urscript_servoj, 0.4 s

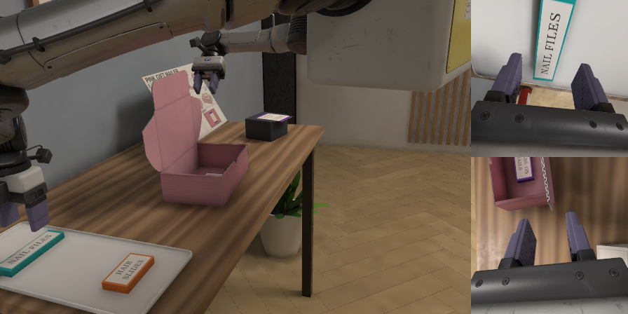R joints 68 24 -58 38 105 -99 -102, 650 -230 1002, -28 66 -69, 92 39 0, 40. L joints 67 51 -92 77 80 -67 -41, 555 392 861, 0 -1 -100, -94 -35 0, 64. Torso joints 406. Base. Camera -195 646 1207, 61 -72 -34, -78 -63 -5
servoj([1.1951, 0.4253, -1.0068, 0.6573, 1.8323, -1.7271, -1.7729]) # right
rq_move(146) # right
servoj([1.1724, 0.8967, -1.6066, 1.3516, 1.3987, -1.1765, -0.7195]) # left
rq_move(82) # left
set_torso([0.406])
set_base([0.000, 0.000, 0.0000])

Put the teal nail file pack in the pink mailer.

servoj([1.0932, 0.8045, -1.6032, 1.2167, 1.3796, -1.1026, -0.7410]) # left
